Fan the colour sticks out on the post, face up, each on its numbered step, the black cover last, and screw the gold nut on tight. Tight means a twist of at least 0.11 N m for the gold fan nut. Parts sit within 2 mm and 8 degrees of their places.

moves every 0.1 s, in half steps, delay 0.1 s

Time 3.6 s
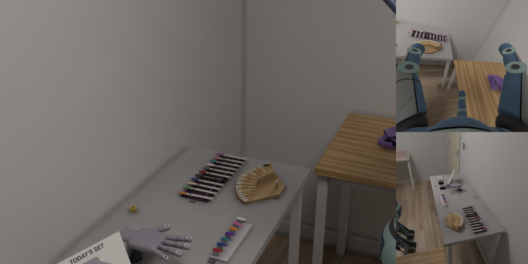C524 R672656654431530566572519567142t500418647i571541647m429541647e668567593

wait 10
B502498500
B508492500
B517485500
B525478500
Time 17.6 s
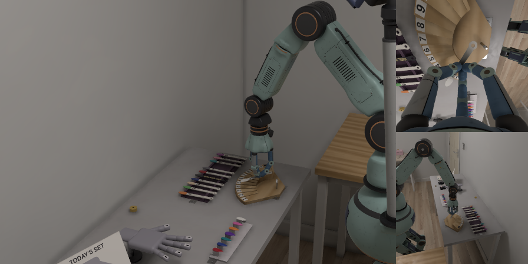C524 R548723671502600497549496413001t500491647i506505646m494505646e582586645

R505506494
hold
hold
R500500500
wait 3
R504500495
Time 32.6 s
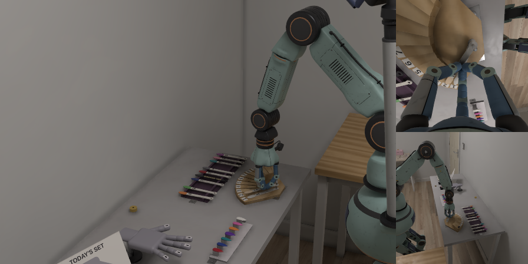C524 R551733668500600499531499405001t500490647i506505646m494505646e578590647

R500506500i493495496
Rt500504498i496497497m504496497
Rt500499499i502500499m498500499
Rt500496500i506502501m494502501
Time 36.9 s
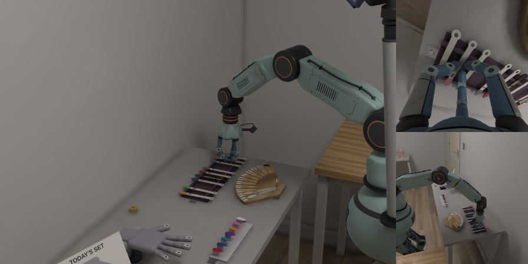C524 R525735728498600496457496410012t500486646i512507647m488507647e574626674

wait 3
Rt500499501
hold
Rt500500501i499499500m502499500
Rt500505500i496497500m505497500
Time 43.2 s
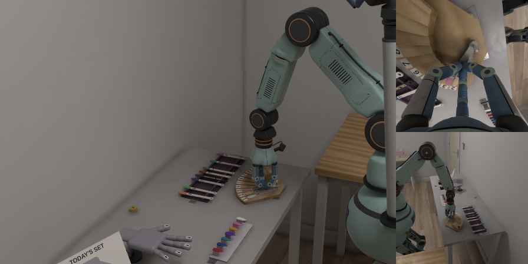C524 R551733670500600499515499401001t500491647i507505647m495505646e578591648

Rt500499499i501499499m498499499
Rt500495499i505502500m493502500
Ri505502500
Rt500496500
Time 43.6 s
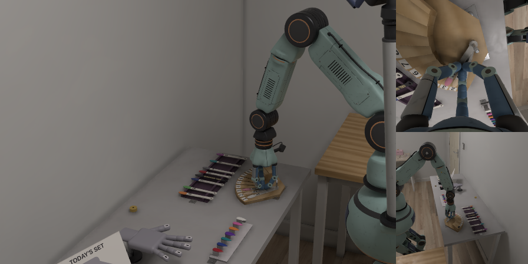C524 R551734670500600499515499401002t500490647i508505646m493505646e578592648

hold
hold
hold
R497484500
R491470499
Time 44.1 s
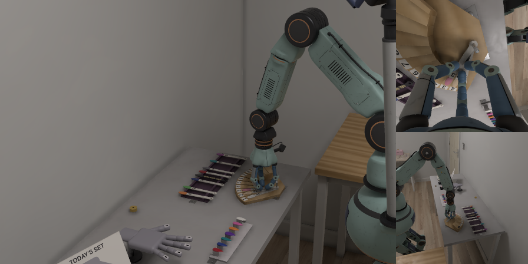C524 R551734670500600499515499401013t500485646i512507646m488507646e578591648

R460466493500508500500
R427470489499516502500
R399482486497526500500
R386494484497534500500
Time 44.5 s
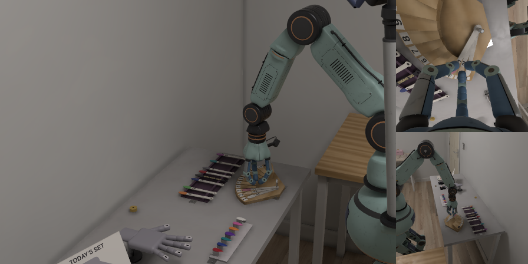C524 R542727669500600499509499400013t500485646i512507646m488507646e578589644

R380500482497540500500
R379500483497542500500
R383502484497540500500
R391506483499534502500
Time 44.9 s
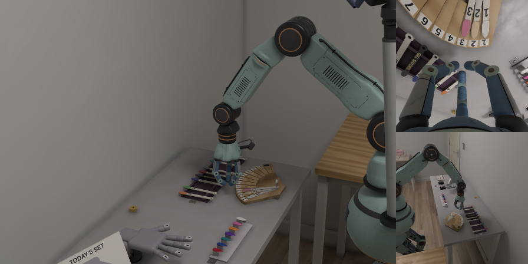C524 R520726665500600497484497401013t500485646i512507646m488507646e568598641

R409518486499526502500
R431526489499518502500
R458526494
R478520499
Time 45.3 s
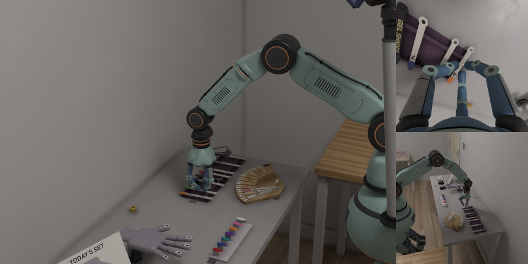C524 R496730662499600496460496408013t500485646i512507646m488507646e558610640

R492512501
hold
hold
hold
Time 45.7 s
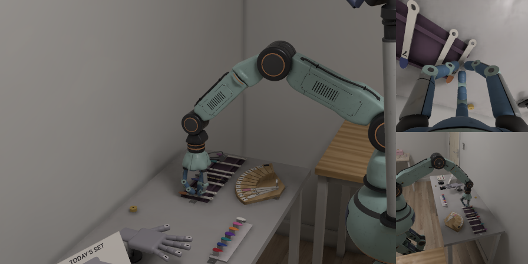C524 R493733661499600496460496408013t500485646i512507646m488507646e556614640

hold
R500500500
R500504497
R501508496
R501508496
R500506497
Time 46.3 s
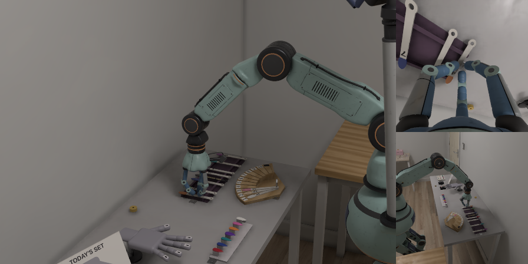C524 R493733661498600496460496408013t500485646i512507646m488507646e556614640

R500506500500498500500
R500506500
R500504500
R500504500
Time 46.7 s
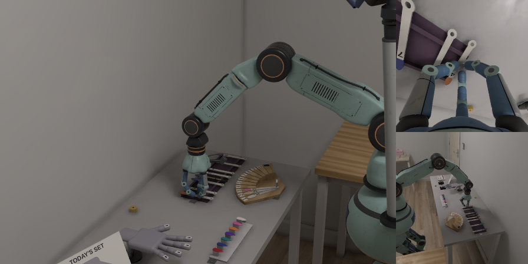C524 R493735661498600496461496408013t500485646i512507646m488507646e556615640

R500506500
hold
R500500500
hold
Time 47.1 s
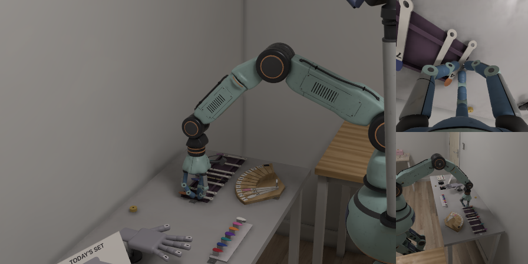C524 R493735661498600496461496408012t500486646i512507646m488507646e555615640

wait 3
Rt500500501
Rt500503500i497498500m502498500
Rt500505500i496498500m504498500
Rt500505500i496498500m504498500
Rt500505500i496497500m504498500
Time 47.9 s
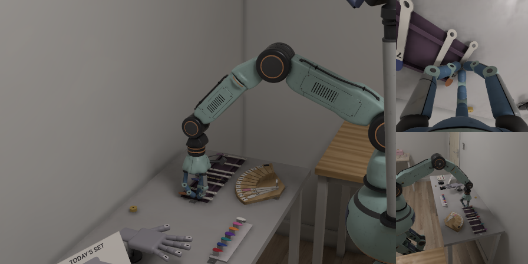C524 R493735661498600496461496408007t500489647i510506647m490506647e555615640

Rt500504500i496497500m504497500
Rt500499500i495496500m500499500
Rt500503498i496497497m503497497
Rt500506496i493495494m507495495
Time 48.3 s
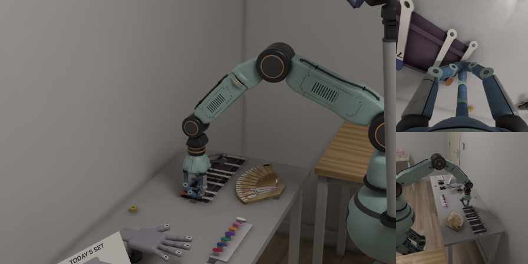C524 R493735661498600496461496408002t500491647i507505648m492505647e555615640

Rt500508497i492494494m509494495
Ri493494495
hold
Rt500507496m507494495
hold
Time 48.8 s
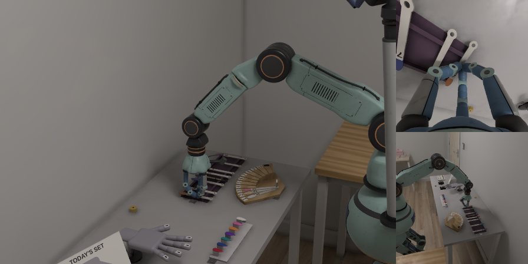C524 R493735661498600496461496408001t500491647i506505646m493505646e555615640

R500502500
R500490500
R500476500
R513452502500498500500
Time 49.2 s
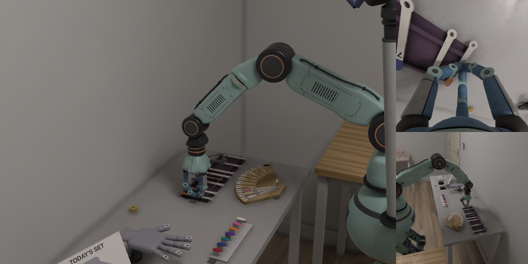C524 R493735661498600496461496408001t500491647i506505646m493505646e556614640

R531434505500494500500
R562448513502488501500
R592476520503482500500
R608492522501478498500
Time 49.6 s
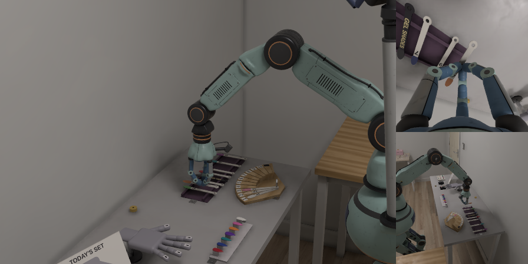C524 R498724661498600496464496407001t500491647i506505646m493505646e562603639

R612498522501476498500
R612500522502476497500
R611500521502476497500
R602500520501480498500
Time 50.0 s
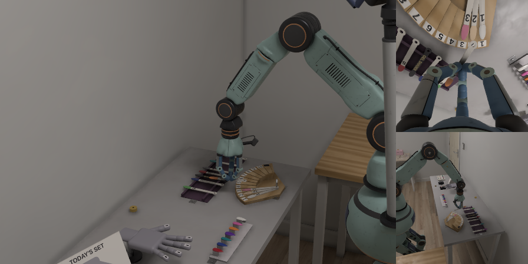C524 R522723666499600498480497402001t500491647i506505646m493505646e573592641

R591500517501484498500
R574504514501490498500
R558506512
R539510508
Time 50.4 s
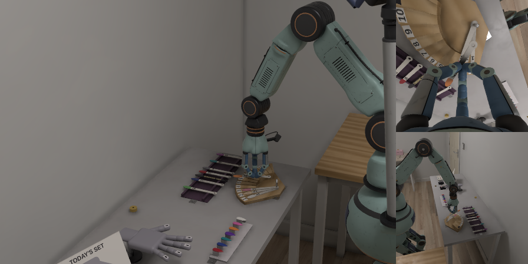C524 R543723671500600499494499400001t500491647i506505646m493505646e582586644

R519512504
R507510500
hold
hold
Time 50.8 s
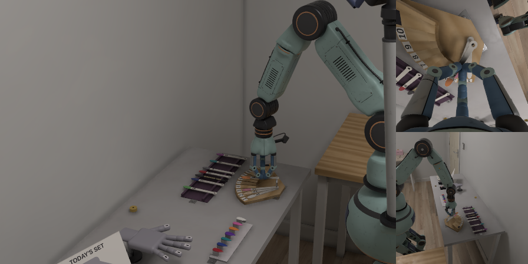C524 R550725672500600499495499400001t500491647i506505646m493505646e583586645

hold
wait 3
R500504500
R500508500
R500510500
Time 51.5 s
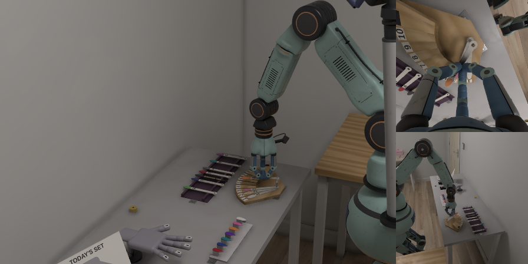C524 R551725672500600499495499400001t500491647i506505646m493505646e583586646

R500508500
R500504500
R500502500
hold
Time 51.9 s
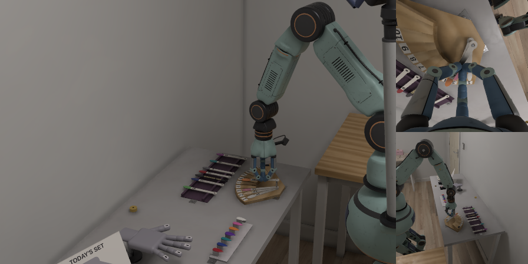C524 R551727672500600499495499400001t500490647i506505646m493505646e582587646

hold
hold
R500504500
R500506500
R500508500
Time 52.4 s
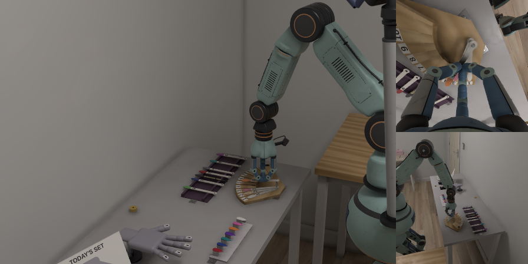C524 R551728672500600499495499400001t500490647i506505646m493505646e582588646

R500510500
R500512500
R500512500
R500510500
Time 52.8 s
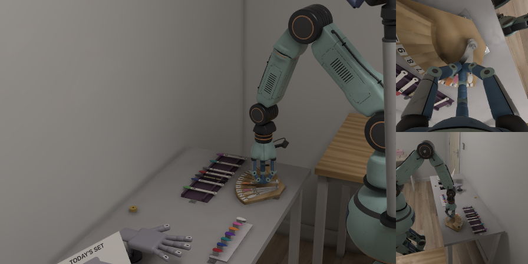C524 R551730672500600499495499400001t500490647i506505646m494505646e580589647

R500510500
R500510500
R500512500
R500510500
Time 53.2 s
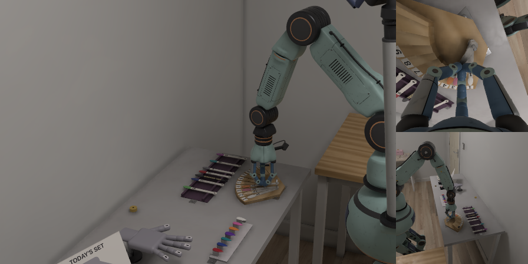C524 R551732672500600499495499400000t500491646i506505646m494503645e579590648

R500506500
R500504500t500504498i496496497m503499499
Rt500499499i502499498m498502500
Rt500495500i506501500m494504502
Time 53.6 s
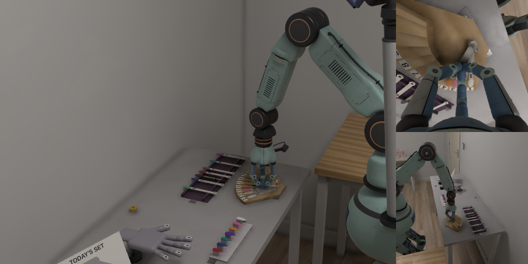C524 R551733672500600499495499400000t500491646i506506646m494503645e578591649

Rt500494500i506502500
Rm496503501
Rt500499500
hold
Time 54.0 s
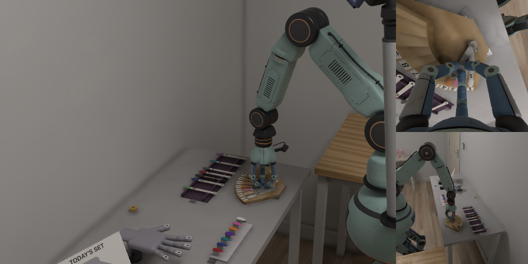C524 R551733672500600499495499400012t500485646i512507646m488506646e578592649

hold
R499484502
R491468506
R462466525500508500500
R431476547499518502500
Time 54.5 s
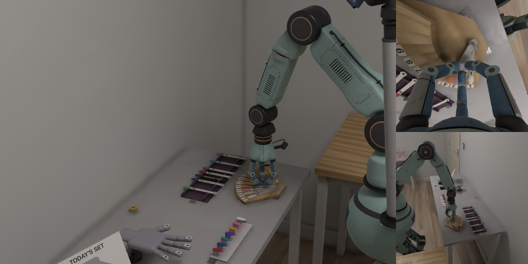C524 R550731672500600499495499400012t500486646i512507646m488507646e580589648

R410488563497528500500
R399496570497534500500
R397502571497534500500
R403506565499532502500
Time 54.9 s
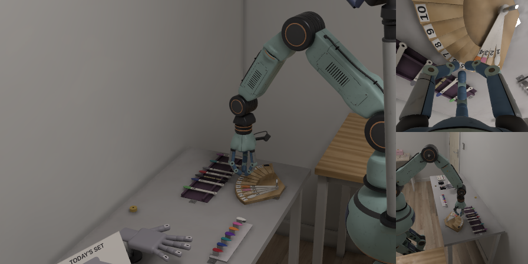C524 R532726685500600497475497403012t500486646i512507646m488507646e575596652

R418516554499526502500
R438526541499518502500
R460528528500510503500
R479522515
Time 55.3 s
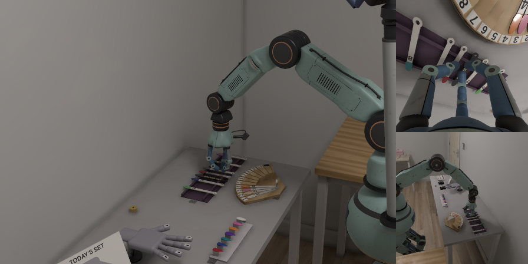C524 R514730697499600496457496410012t500486646i512507646m488507646e567612658

R492510507
R499504502
hold
hold
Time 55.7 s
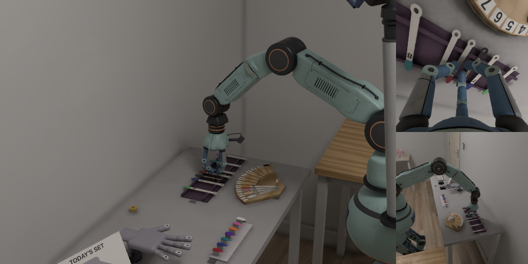C524 R511733699498600496456496411012t500486646i512507646m488507646e566616659

hold
R498502499
R498504499
R498506499
R500508500500498500500
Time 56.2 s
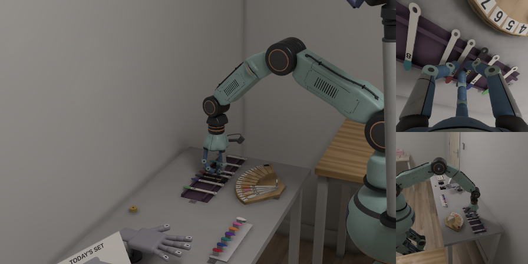C524 R511733699498600496456496410012t500486646i512507646m488507646e566616659

R500508500
R500506500
R500504500
R500504500
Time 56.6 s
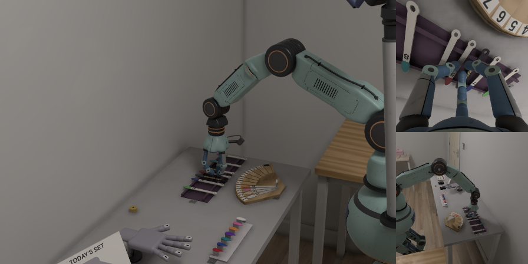C524 R511735699498600496456496410012t500486646i512507646m488507646e565617659

R500504500
R500506500
hold
R500500500
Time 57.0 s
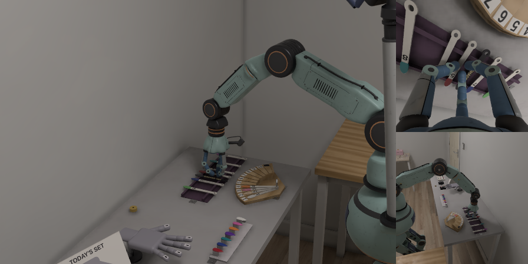C524 R511735699498600496456496410012t500486646i512507646m488507646e565618659

Rt500499501
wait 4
Rt500500501m501500500
Rt500505500i497498500m504498500
Rt500505500
Rt500506500i496498500m504497500
Rt500505500i496497500m499500500
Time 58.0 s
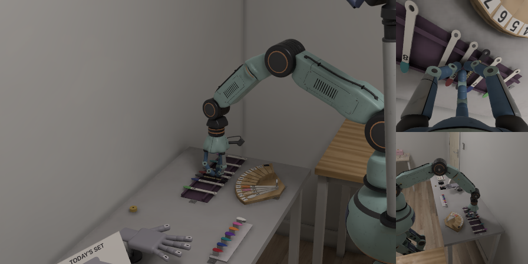C524 R511735699498600496456496410006t500491647i510506647m491506647e565618659

Rt500501500i496497500
Rt500500499i495496499
Rt500502499i498497499m501498499
Rt500506497i495495496m506496497
Rt500509496i492493494m509494495
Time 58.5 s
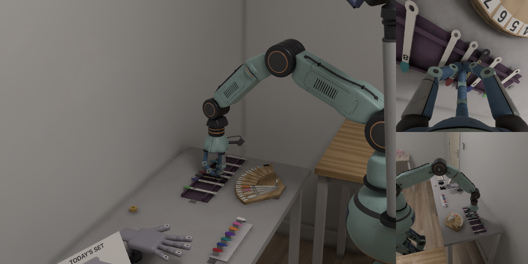C524 R511735699498600496456496410004t500491647i507506648m490506647e565617659

hold
hold
R500488500
R501470498
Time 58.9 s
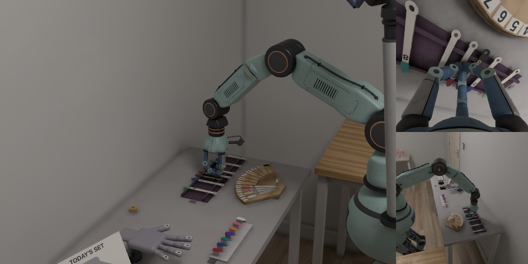C524 R511735699498600496456496410000t500492647i506507647m493504645e565617659

R514446491500496500500
R533436479501492498500
R561454463503488500500
R588480448503486500500
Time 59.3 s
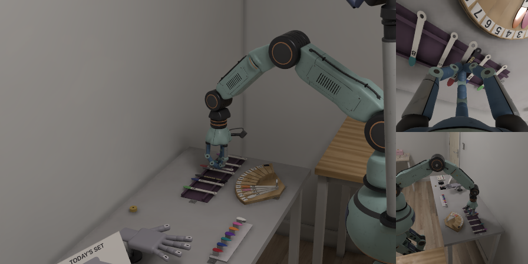C524 R514725697498600497459496409000t500492647i506507646m493504645e569608656

R598494440501484498500
R598498440502484497500
R588500448502486497500
R579500453501488498500
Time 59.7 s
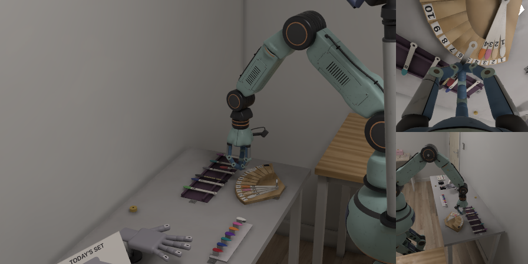C524 R531722686498600498468498405000t500492647i506507646m493504645e578593650

R565504461
R551506470500496497500
R530510482
R514514491
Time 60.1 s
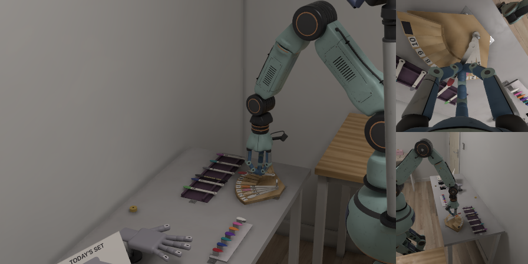C524 R549723676499600500475500403000t500492647i506507646m493504645e583586646

hold
hold
hold
hold
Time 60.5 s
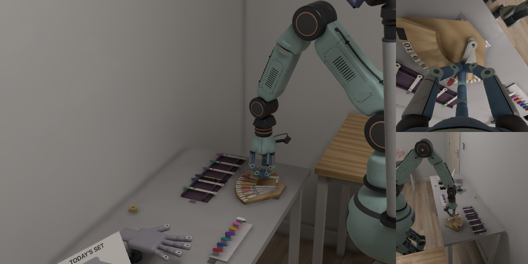C524 R551725675500600500476500403000t500492647i506507646m493504645e583586647

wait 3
R501500498500502500500
R501502498
R501504498
R500508500
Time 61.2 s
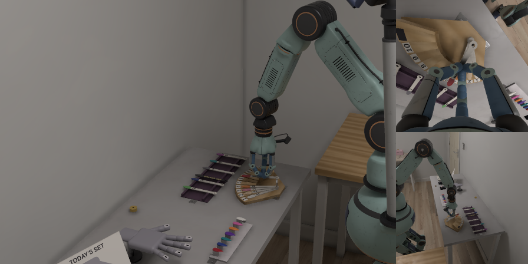C524 R551725675500600500475500403000t500492647i506507646m493504645e583586647

R500510500
R500510500
hold
R500502500
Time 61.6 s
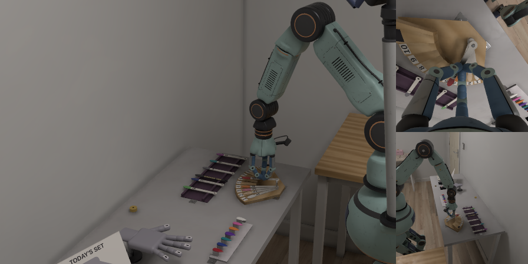C524 R551727675500600500475500403000t500492647i506507646m493504645e582588647

hold
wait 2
R500502500500502500500
R499504502
R499508502500504500500
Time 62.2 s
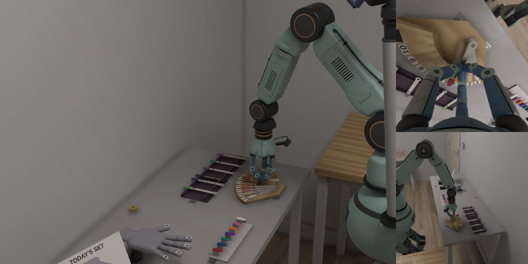C524 R551727675500600500475500403000t500492647i506507646m493504645e582588647

R500510503500506500500
R500510503500506500500
R500510500
R500510500
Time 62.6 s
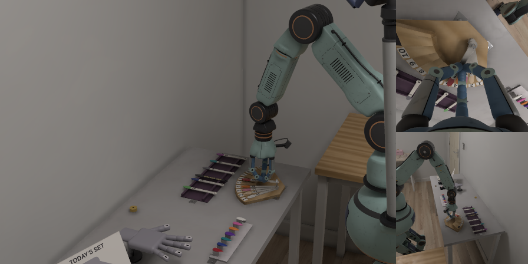C524 R551729675500600500471500404000t500492647i506507646m493504645e581589649

R500510500
R500510500
R500510500
R500508500
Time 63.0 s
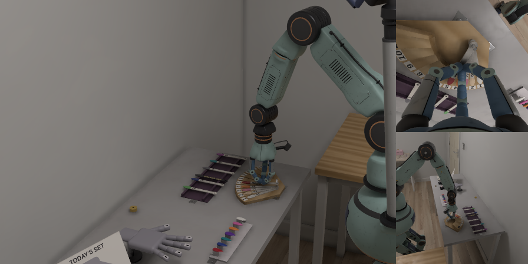C524 R551732675500600499471500404000t500492647i505507646m493504645e580591649

R500508500
hold
R500502500
hold
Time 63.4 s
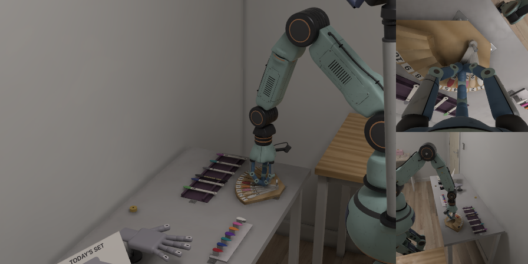C524 R551733675500600500471500404000t500493647i505507646m493504645e579592650

hold
Rt500506497i495493496m505498498
Rt500501498i500496497m501500499
Rt500495500i505499500m496503501
Rt500493500i507500500m494503501
Rt500493501i506501501m495503502
